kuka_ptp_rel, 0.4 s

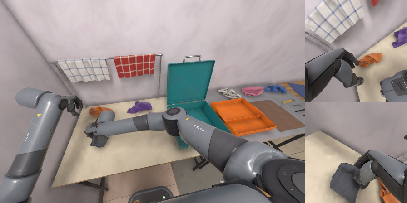R joints 67 0 -86 65 63 -30 8, 490 291 65, 2 11 -99, 23 97 11, 4, tips 18 39 122, 25 59 124, 6 60 124, -13 56 122. L joints 13 38 -1 116 31 -87 21, 572 341 237, 0 0 -100, -100 -2 0, 40, tips 17 -18 124, 26 -75 125, 6 -75 125, -15 -75 121. Torso joints 725. Base. Head -10 45. Camera 130 -14 682, 70 -12 -71, -17 -98 0

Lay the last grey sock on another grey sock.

R: PTP_REL {A1 0.06, A2 -1.56, A3 -0.17, A4 -2.53, A5 2.08, A6 0.45, A7 -2.33}
R: GRIP(0.0)
L: PTP_REL {A1 0.04, A2 -0.01, A3 -0.06, A4 -0.01, A5 -0.04, A6 -0.02, A7 0.03}
